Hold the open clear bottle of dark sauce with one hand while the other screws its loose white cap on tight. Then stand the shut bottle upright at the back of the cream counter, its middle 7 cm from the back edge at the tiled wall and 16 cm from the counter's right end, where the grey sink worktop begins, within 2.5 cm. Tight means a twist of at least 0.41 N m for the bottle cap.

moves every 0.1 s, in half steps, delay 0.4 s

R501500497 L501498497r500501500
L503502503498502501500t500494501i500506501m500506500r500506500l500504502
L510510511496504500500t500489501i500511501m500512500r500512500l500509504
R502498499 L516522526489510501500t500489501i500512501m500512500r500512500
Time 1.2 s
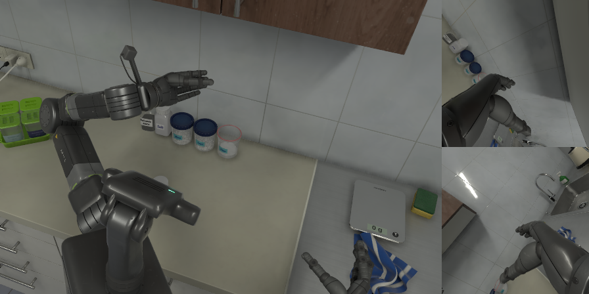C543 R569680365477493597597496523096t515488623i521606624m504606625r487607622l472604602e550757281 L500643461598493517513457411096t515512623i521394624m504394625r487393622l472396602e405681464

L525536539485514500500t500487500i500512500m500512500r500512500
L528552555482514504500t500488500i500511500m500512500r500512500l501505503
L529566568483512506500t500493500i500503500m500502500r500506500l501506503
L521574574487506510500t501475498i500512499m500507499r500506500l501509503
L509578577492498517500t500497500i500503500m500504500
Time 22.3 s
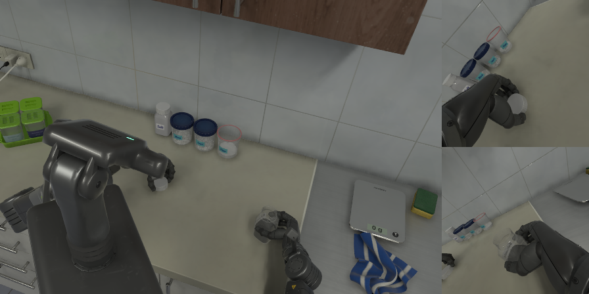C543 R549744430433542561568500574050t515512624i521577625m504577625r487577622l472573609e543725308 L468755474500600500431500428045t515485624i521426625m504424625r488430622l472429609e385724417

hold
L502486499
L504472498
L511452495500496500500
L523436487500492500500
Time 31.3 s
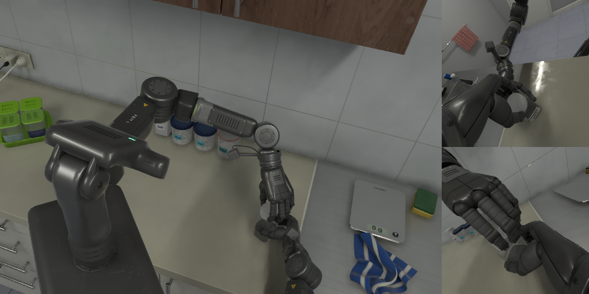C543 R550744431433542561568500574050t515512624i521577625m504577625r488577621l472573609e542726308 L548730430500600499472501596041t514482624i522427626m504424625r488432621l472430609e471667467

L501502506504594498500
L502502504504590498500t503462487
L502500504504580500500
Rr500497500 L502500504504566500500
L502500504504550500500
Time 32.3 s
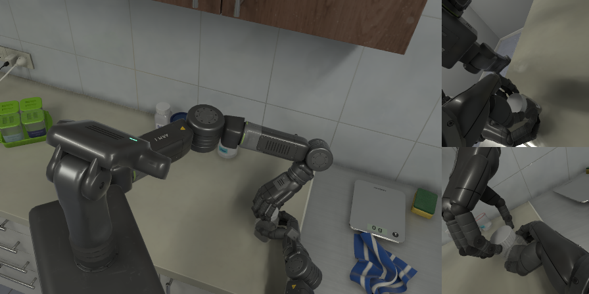C543 R550744431433542561568500574050t515512624i521577625m504577625r488577622l472573609e542726308 L549730432500600498594501534041t514482624i522427626m504424625r488432621l472430609e500671446

L499498498500500500500
hold
hold
hold
Rt501531494 Lt504463488i499521494m501514496
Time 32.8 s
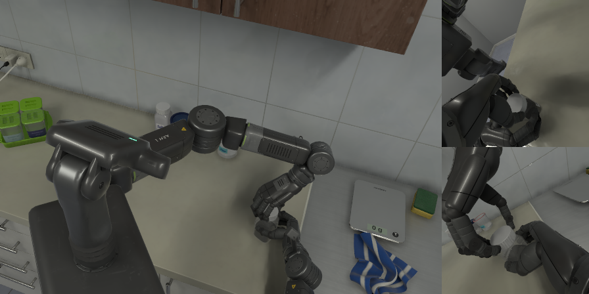C543 R550744431433542561568500574050t515512624i521577625m504577625r488577622l472573609e542726308 L549730432500600499596500527041t514482624i522427626m503424625r487432621l472430609e500671446

Rt503545486i499476494m501487496r500494499l500498500 Lt502481496i499510498m501507498r500502500
Rt503548484i499474493m501486496 Lt500501500i500500501m500500501r500499500
Rt504550482i499472492m500484495l500497500 Li500499500m500499500l500499500
Rr500494499 Lt500501500i500498500m500498500r500498500l500498500
Lt500501500i500498500m500498500r500497500l500497500
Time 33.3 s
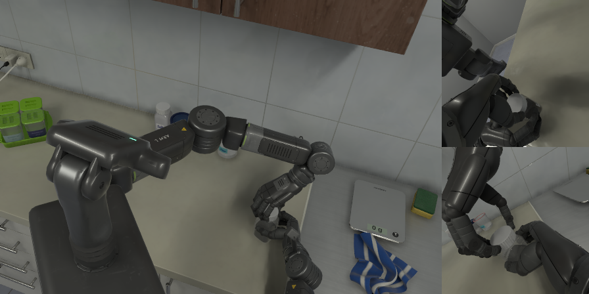C543 R550744431433542561568500574050t515512624i521577625m504577625r488577622l472573609e542726308 L549730432500600498596501527041t514482624i522427626m504424625r487432621l472430609e501671446

Rm501483496l500497500 Lt500502500i500496500m500496500r500496500l500496500
Lt501506500i500493500m500493500r500488500l500488500
Lt501504500m500495500
Lt501501500i499497500m500499500
Li499499500l501497500
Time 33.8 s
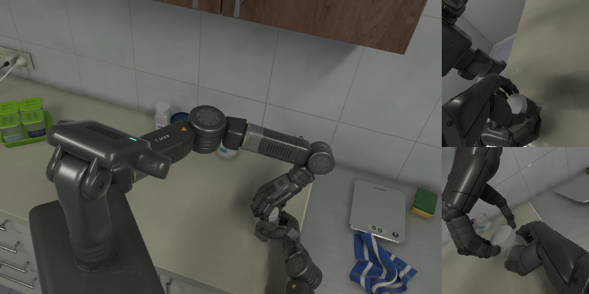C543 R550744431433542561567500574049t515513625i521577625m504577625r488577622l472573609e542726308 L549730432500600499596501527047t514486624i522425626m504422625r487430622l472429609e500671446

L500498496504490498500t500501500i500497500m500499500r501496500l501496500e500492500
L502502495506472499500e498486501
L502502495504452500500t500502500
L499500498502434499500r500499500
L497498499499418498500
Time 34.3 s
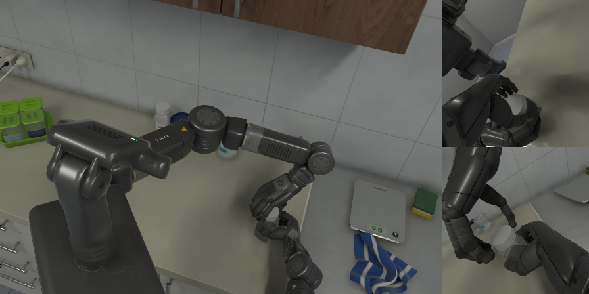C543 R550744431433542561568500574049t515513625i521577625m505577626r488577622l472572609e542726308 L549730432500600499596501527056t515489624i521419626m504418625r487419622l472417609e500671446

L497498499498406496500e445504552
L497498497499398498500
L496498495499396498500
Rt502550482r500494499l501497500 L497498495499396498500
L498496496499394498500
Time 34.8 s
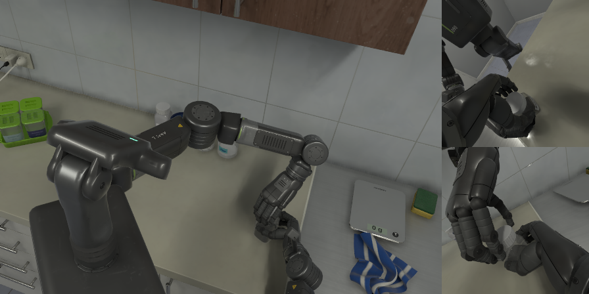C543 R550744431433542561567500574049t515513625i521577625m505577626r488577622l472572609e542726308 L549731431500600502578499562060t515491624i521416626m504416625r488415622l473413609e496671451

L498496496498394501500e418490542
L500498496497398503500
L503498497494400507500
L501498497492404506500e450472516
L501498497490410507500
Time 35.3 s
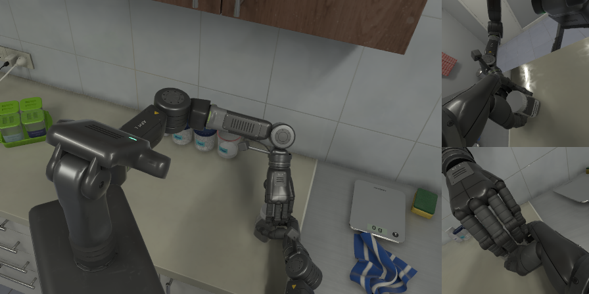C543 R550744431433542561568500574049t516513625i521577625m505577626r488576622l472572609e542726308 L549731431500600502498498600060t515491624i521416626m504416625r488415622l473413609e475672465

L501496497489420505500
L499498498490428502500
L499498498489430501500
L497498499489428501500e482514504
L499498498489428501500e483542506
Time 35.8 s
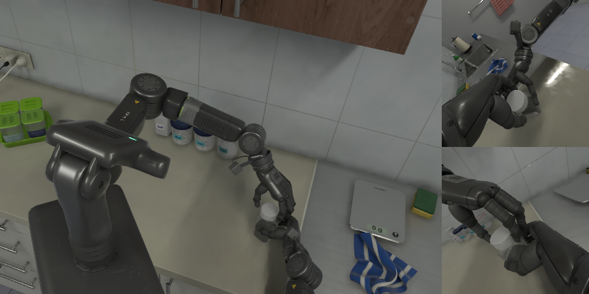C543 R550744431433542561567500574049t516513625i521577625m505577626r487576622l472572609e542726308 L549731431495600494416499554060t515491624i521416626m504416625r488415622l473413609e460665471

L497498499488420499500e486568502
L498496501487408495500e500572496
L498498501487398491500
L497500497489396490500
L496496495490400487500
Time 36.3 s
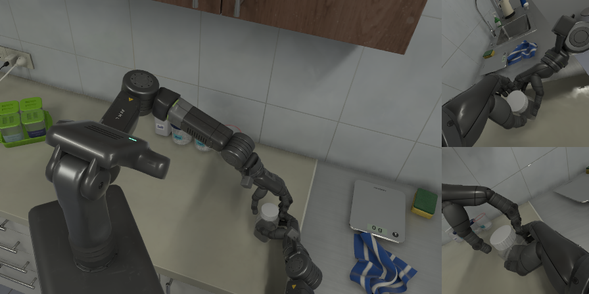C543 R550744431433542561568500574049t516513625i521577625m505577626r487576622l472572609e542726308 L549731431501598483400500493060t515491624i521416626m504416625r488415622l473413609e456666472

L497498495494410487500e568526475
L498500496496424491500i500499500r500503500l500503500
L498500496498440492500t501489500i499504500m500503500
L497498495500460496500t500498500i500500499m500502500r500501500l500501500
Lt500495500i500504500m500505500r500505500l500504500
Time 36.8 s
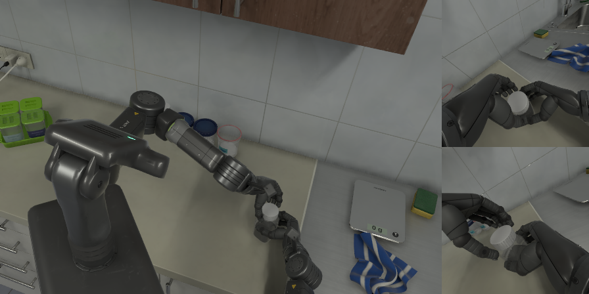C543 R550744431433542561568500574049t516513625i521577625m505577626r487576622l472572609e542726308 L549731431526595483442501419060t515491624i521416626m504416625r488415622l473413609e461680469

L499498498500496500500t500502500i500504500m500505500r500505500
Li500505500m500505500
Li500505500m500505500r500505500l500504500
Li500505500m500505500r500505500l500504500
Li500505500m500505500r500505500
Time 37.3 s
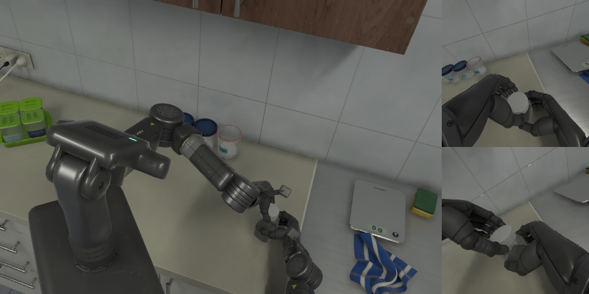C543 R550744431433542561568500574049t516513625i521577625m505577626r487576622l472572609e542726308 L549731431537593496484502401054t515487625i521418625m504418625r488418622l473416609e473685464

Rt501550482m500484495r501494499 Li500506500m500505500r500505500l500504500
Li500501500m500502500r500505500l500504500
Lt501481497i500509498m501504498l500506500
Lt503462491i499517495m501508497
Lt505451483i499525492m501512496
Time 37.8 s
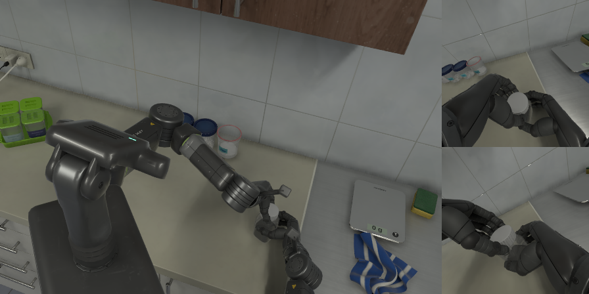C543 R550744431433542561567500574049t516513625i521577625m505577626r487576622l472572609e542726308 L549731431537593495484501401048t515488625i521425626m504426625r488427622l473423609e473685464

Lt505454484m500513496
Lt505453483i499529491m500517495r500503500l500503500
hold
hold
hold
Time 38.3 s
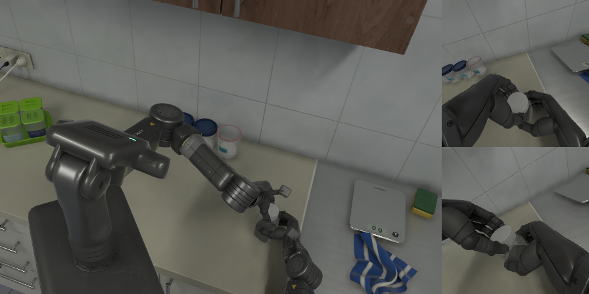C543 R550744431433542561568500574049t516513625i521577625m504576626r488576622l472572609e542726308 L549731431537593495484501401043t514485624i521427625m504427625r488431622l473429609e473685464

L500498500500508500500
L500498500498518501500
L500498500498528501500
L500498500500536500500e462486518
L500498500500540500500
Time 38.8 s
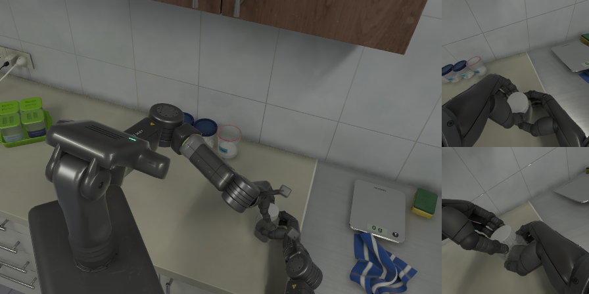C543 R550744431433542561567500574049t515513625i521577625m504577626r488576622l472572609e542726308 L549731431537593495484501401042t514484624i521427626m503428625r488434622l473432609e473685464

L500498500500540500500
L500498500499540498500
L499498498499540498500e459486512
L499498498500538500500
L502498499500540500500
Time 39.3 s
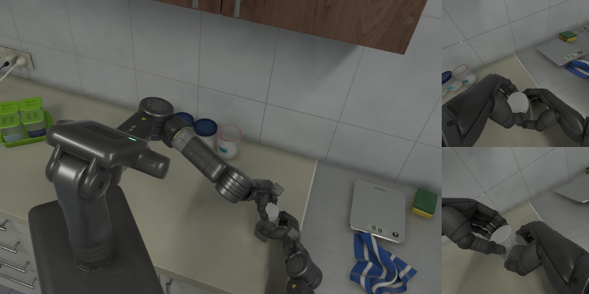C543 R550744431433542561568500574049t516513625i521577625m504576626r488576622l472572609e542726308 L550731431534593485459500409042t515484624i521427626m503428625r488434622l473432609e465682468

L502498499500540500500
L500498500500540500500
L499498498500540500500
L501498497500540500500
L501498497500540500500e493480503
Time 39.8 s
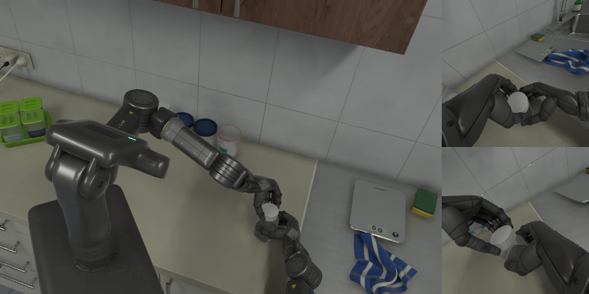C543 R550744431433542561568500574049t515513625i521577625m504576626r488576622l472572609e542726308 L550731431527593474430500429042t515484624i521427626m503428625r488434622l473432609e455679471

Rt500550482 L501498497500540500500
L499498498501540502500
L499498498501540502500
L501498497500540500500
L500498496500540500500
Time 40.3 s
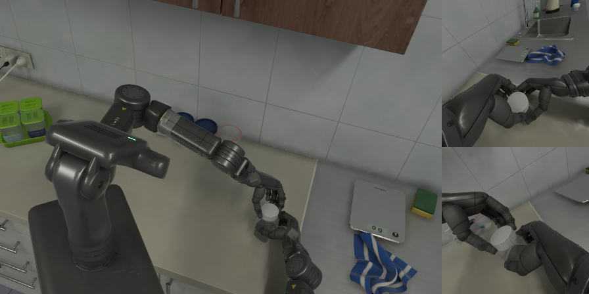C543 R550744431433542561568500574049t515513625i521577625m504576626r488576622l472572609e542726308 L550731431516593466409500459042t515484624i521427626m503428625r488434622l473432609e450676473

L500498496500542500500
L500498496499542503500t499454482i500530490m502515495
L499498494499542503500
L498498492501542502500t495454482m502514495
L497498493501534502500
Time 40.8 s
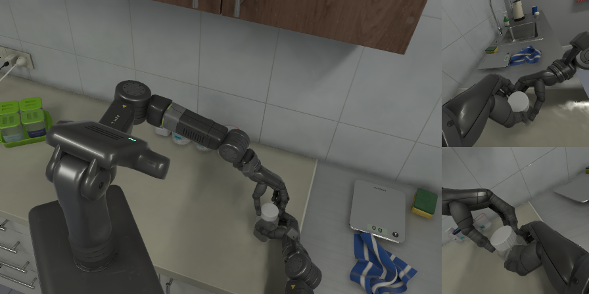C543 R549744431433542562568500573049t516512625i521576625m504576625r488576622l472571609e542726308 L550731431504593463400501492041t519484625i520426626m503429625r488434622l473432609e451673473

L497498493499526503500t493454482
L495498494500520504500
Rt497551481i500473493r500496500 L495498494502520504500t491454482
R499498498500500500500 L499498498500500500500
hold
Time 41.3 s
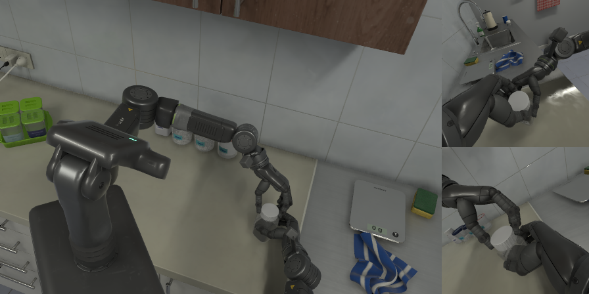C543 R550744431434542562569500573049t517512625i521576625m504575625r488574621l472570609e542726308 L550731432493593464403502524041t522483625i521426626m503429625r488434622l473432609e456677471

Lt490454481
hold
hold
R498498496500498500500t499545486i499476494m501487496 L498498496500502500500
R499496494t497522497i500489499m500494499r500498500 L498498496500500500500t489458484i499527492m501513496
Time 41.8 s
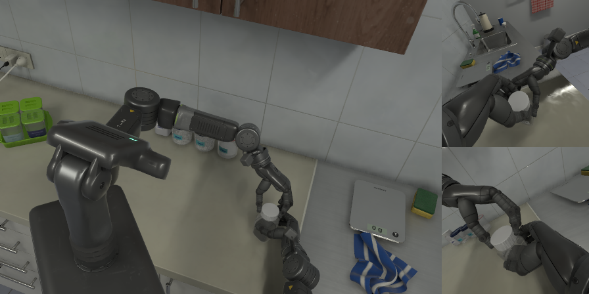C543 R550744431436542564570500571049t517512625i522576625m504576625r488575622l472570609e542727307 L551731432492593463404502527041t521483625i521426626m504429625r488434622l473432609e456677471

R505496487500498500500t500499500i500501500m500500501r500501500l500501500 Lt488461486i499526492m501512496
R513494481m500501500 L498496496t488463487i499525493
R529488467t499499500i500501500m500502500r500502500l500503500 L498488496t490465488i500524493
R541480455t499499499i500500499m500501499r500503500l500503500 L500478500t497467490i499522494
R553468443t499498500i500501500m500503500r500505500l500505500 L501466513502498499500t506468492i499519495m501516495r500506498
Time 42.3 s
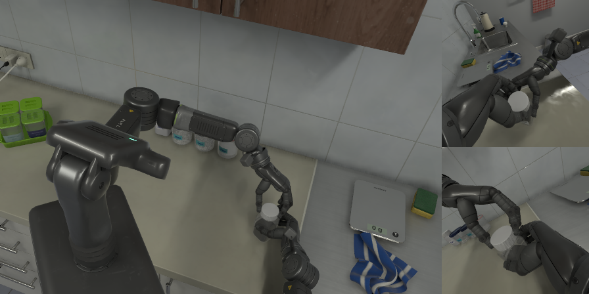C543 R550744431436542564571500571049t517512625i521577625m504576625r488575622l472570609e542727307 L551731432492593463403502526041t519484625i521426626m504429625r488434622l473432609e456677471

R557458438t499494499i500508500m500509500r500509500l500515500 L503458525502492499500t513476497i498512497m500514496r500506498
R559448437t498492499i500513500m500514500r500513500l500518499 L503456549503484501500t515480499i498510498m500512497r500505499
R555442442t498491500i500514500m500515500r500515500l500517498 L506464570503476501500t514474496i498512497r500502499
R548444451t499494500i500509500m500509500r500510500l500509498 L510472588502470499500t510469493i498514496r500499500e486482504
R539454460t499498500i499502500m500503500l500505498 L509480597502468499500t507465491i499517495m500511496r500499500e488486503
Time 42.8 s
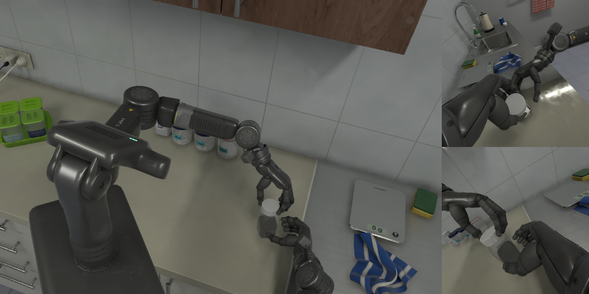C543 R558741423436542564570500571056t517508624i522580625m504579625r488578622l472573609e546725300 L551728432491593464403501526040t499483622i523430625m505426626r488433622l473432609e456676471

R526464470 L509484601503468501500t506466492r500501500e490486502
R517478479 L508492600503468501500
R508488488 L511496601503466501500t506467492
L511496601503466501500
L510496599503468501500t506467492r500499501
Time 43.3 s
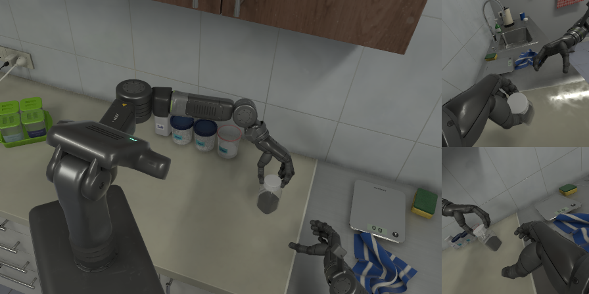C543 R572728409435542564570500571082t515498624i521595625m504595625r488595622l472594607e552718291 L553720452499593464400501504043t511485624i522428626m505428626r487437621l473432609e452672473

L509496601504468500500
L509498597504468500500
L510498594504468500500t506467492i498519495r500498500e532496494
L508506584503470501500e532498492
L508514569502474499500e532502492
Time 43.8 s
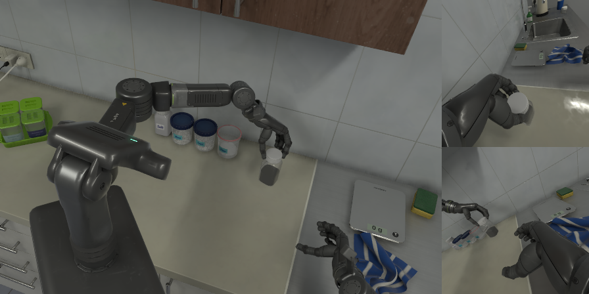C543 R575726406435542564570500571080t515499624i521594625m504594625r488595622l473592608e553717289 L556719480509594466403500475043t512485624i522428626m504428626r487438621l473432609e453671472

L506528552502478499500r500502499
L505530540504482500500
L501532526503486501500
L500524513502492499500
L500518504502496499500
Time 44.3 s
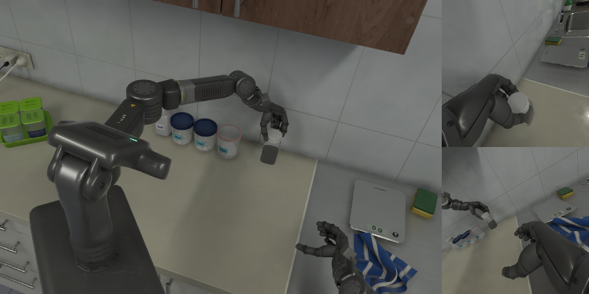C543 R574726406435542563570500571080t515499624i521594625m504594625r488595622l473592608e553717289 L559722504516594471414500450043t514486624i521428626m504428625r487436621l473432609e460671471

L499514498
L499506498
L498500496
hold
hold
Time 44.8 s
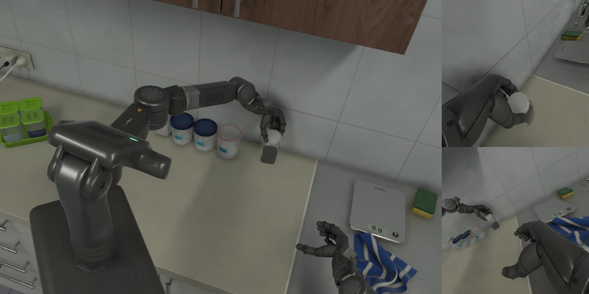C543 R575726407435542563570500571080t515499624i521594625m504594625r488595622l473592608e553717289 L560730511519595475419501441043t515486624i521428626m504428625r487438620l473432609e464675470

hold
hold
hold
R497496497 L498494496
hold
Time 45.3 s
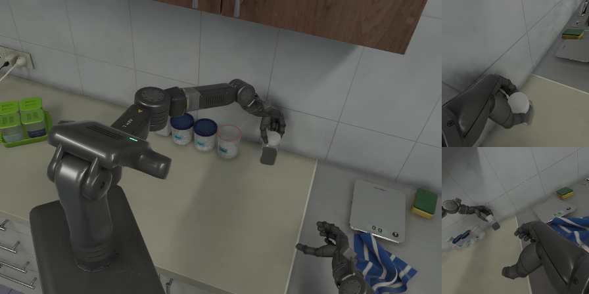C543 R575726406435542564570500571080t515499624i521594625m504594625r488595622l473592608e553717289 L560731511519595475420501441043t515486624i521428626m504428625r487438620l473432609e464676469

hold
hold
L500496496
L500498496t503474495i499515497m500508498
Lt501491499i500505499m500503499
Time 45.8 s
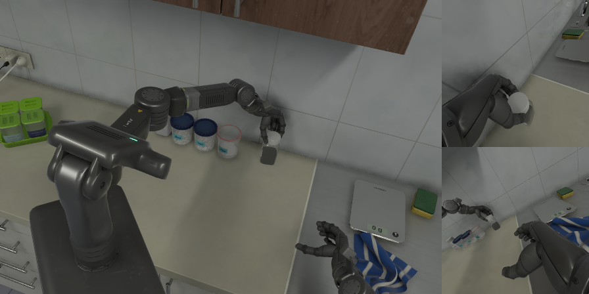C543 R574726407435542563570500571080t515499624i521594625m504594625r488595622l473592608e553717289 L560731511519595475420501441043t515486624i521428626m504428625r487438620l473432609e464675469

L498498496t500501500i500499500m500499500r500499500l500499500
Lt500501500i500499500m500499500r500498500l500498500
Lt500502500i500498500m500498500r500497500l500497500
Lt500502500i500498500m500498500r500497500l500497500
Lt500504500i500493500m500494500r500492500l500493500
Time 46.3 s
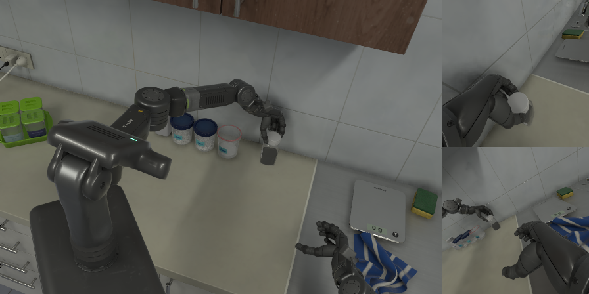C543 R574726406435542563570500571080t515499624i521594625m504594625r488595622l473592608e553717289 L560731511520595475420501441043t515486624i521427626m504428625r487438620l473432609e464676469

Lt500504500i500492500m500492500r500486501l500485500
Lt500501500r500485501l500487500
Li500498500r500489501
L498494496i500498500m500497500r500492500l500496499
L497486497t500505500i500493500m500492500r500490500l500495500
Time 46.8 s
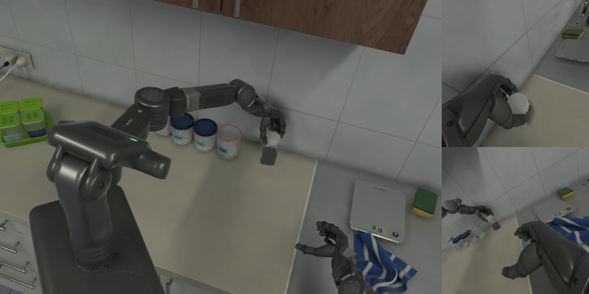C543 R574726406435542563570500571080t515499624i521594625m504594625r488595622l473592608e553717289 L560731511519595475420501441051t515490624i521423626m504425626r487433620l473428609e464676469

L496472495t500506500m500492500r500491500
R498498496 L490456487
L482446480t500502500l500497499
L464442466
L451442452
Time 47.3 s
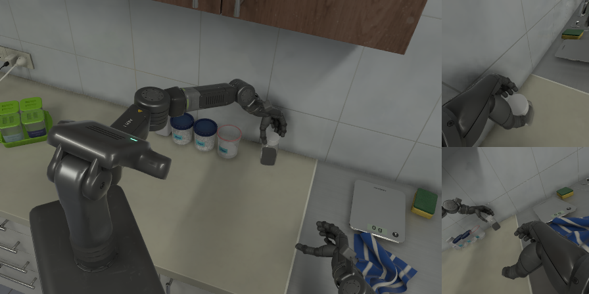C543 R574726406435542563570500571080t515499624i521594625m504594625r488595622l473592608e553717289 L560731511519595475420501441062t515492624i521415626m504416626r487415621l472413609e463675470

L439446440e418468513
L437450434
L442456441
L452464449
L465474463
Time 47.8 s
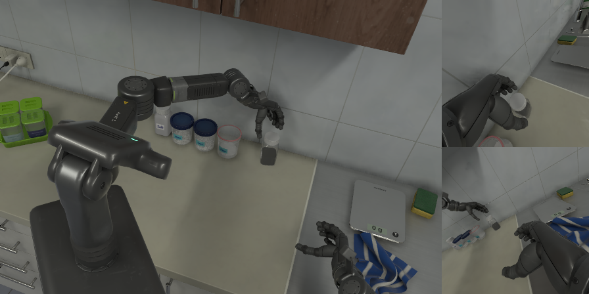C543 R574726406435542563570500571080t515499624i521594625m504594625r488595622l473592608e553717289 L553718504520595475420501440072t514497624i522410626m504410625r487409622l472408608e451669473

L478482477
L490490487
hold
hold
hold
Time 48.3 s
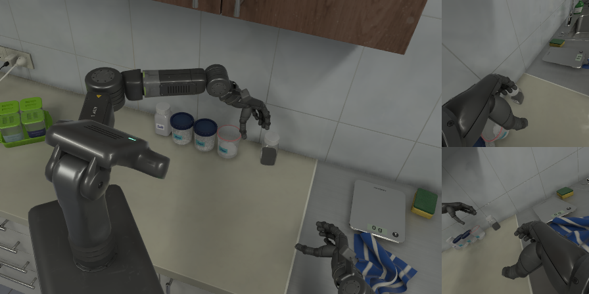C543 R574726406435542564570500571080t515499624i521594625m504594625r488595622l473592608e553717289 L540708491520595476420502440072t514497624i522410626m504410625r487409622l472408608e433665473

hold
hold
hold
hold
hold
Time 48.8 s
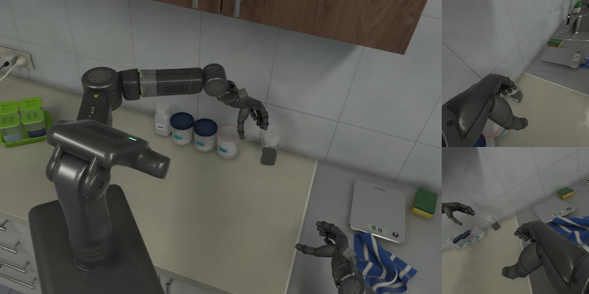C543 R574726406435542563570500571080t515499624i521594625m504594625r488595622l473592608e553717289 L539707490519595475420501441072t514497624i522410626m504410625r487409622l472408608e432665473

hold
hold
hold
hold
hold
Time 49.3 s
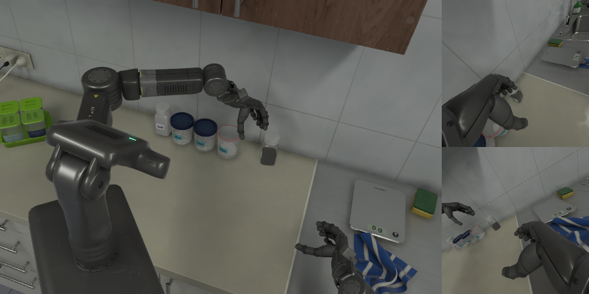C543 R574726406435542563570500571080t515499624i521594625m504594625r488595622l473592608e553717289 L539707490519595475420501441072t514497624i522410626m504410625r487409622l472408608e432665473

done
